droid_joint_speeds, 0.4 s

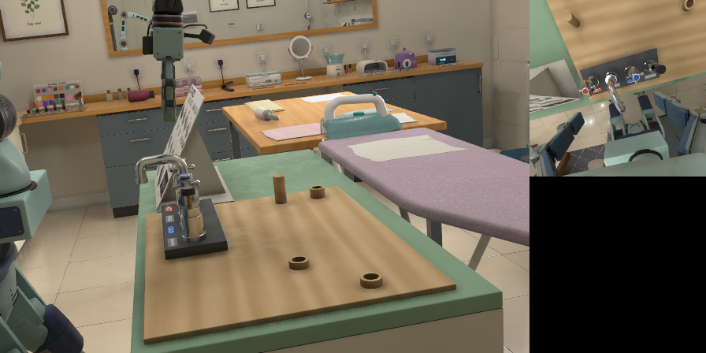R joints 3 5 7 111 0 71 5, 386 28 257, -13 0 -99, -1 -100 0, 138. Torso joints 377. Base. Camera 369 -1304 436, 15 96 -24, 98 -18 -10

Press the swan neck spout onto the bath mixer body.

[-0.02, -0.10, 0.03, 0.25, -0.01, -0.32, -0.13, 0.35, 0.000, 0.000, 0.000, 0.000]
